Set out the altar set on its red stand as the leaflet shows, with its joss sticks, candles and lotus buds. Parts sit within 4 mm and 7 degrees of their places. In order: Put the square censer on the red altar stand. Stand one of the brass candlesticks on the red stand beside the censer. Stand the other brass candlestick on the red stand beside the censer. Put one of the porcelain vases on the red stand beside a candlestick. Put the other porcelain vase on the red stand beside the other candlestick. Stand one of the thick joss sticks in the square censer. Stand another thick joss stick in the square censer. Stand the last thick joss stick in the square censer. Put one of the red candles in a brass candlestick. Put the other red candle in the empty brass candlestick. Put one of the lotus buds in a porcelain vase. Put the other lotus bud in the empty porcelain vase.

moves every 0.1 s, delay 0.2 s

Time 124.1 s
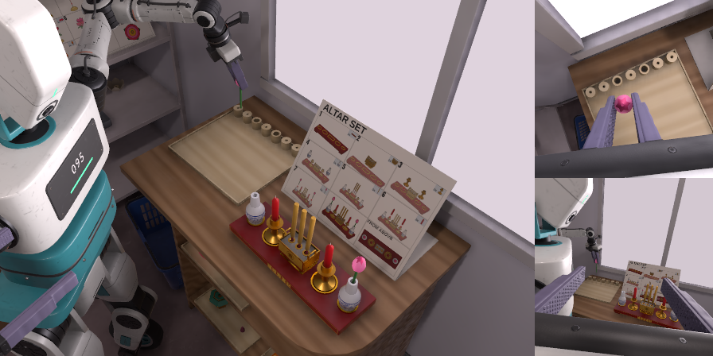C545 R417649362552507585585504448128e367717312 L481714555530594517546501411026e390661568

L508495449499508500500
L508495448500507500500
L507495448500507500500
L507495448500508500500
L507495448499508500500
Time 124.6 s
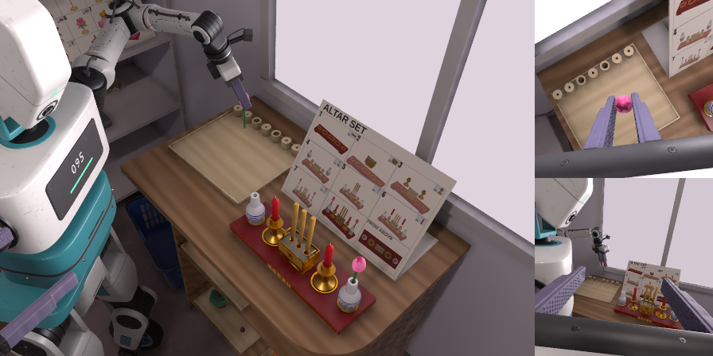C545 R417649362552507585585504447128e367717312 L485711527532594512533501406026e409666567

L508496448499508500500e548510482
L508496448500507500500e549507477
L507496448500507500500e548507473
L507498448500508501500e545504470
L507498449500508500500e540496469
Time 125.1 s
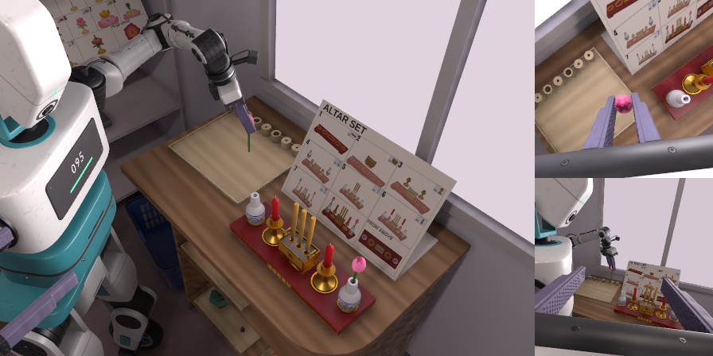C545 R417649363552507585585504447128e367718312 L489708501533594508520501402026e436672556

L507499451499508500500e531488474
L506502456499508500500e526490474
L504507466499507500500e518497480
L503511477500506500500
L502507488
